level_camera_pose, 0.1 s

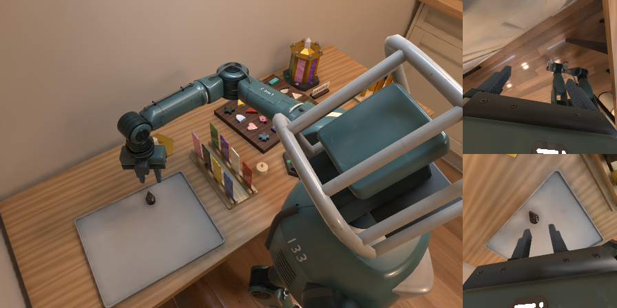R -226 801 547, 0 100 0, 100 0 2, 36. L -110 690 -56, 0 100 0, 10 0 99, 110. Base. Camera 922, 0 78 62, 100 0 0
R443700387500600500600500502036 L473672236500600500510500599110 B500500500

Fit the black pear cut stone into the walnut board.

R439713385499600500600501503036 L472672236
